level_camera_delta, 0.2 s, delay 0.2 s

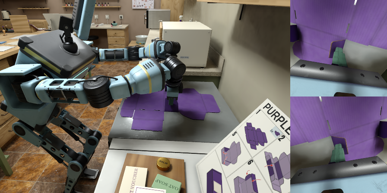R 125 439 751, 3 96 29, 10 -30 95, 0. L 146 439 961, -3 96 -29, 10 29 95, 0. Base. Camera 491, 0 48 88, 100 0 0

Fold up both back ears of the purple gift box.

R503531528495500501500 L497531471505500500500
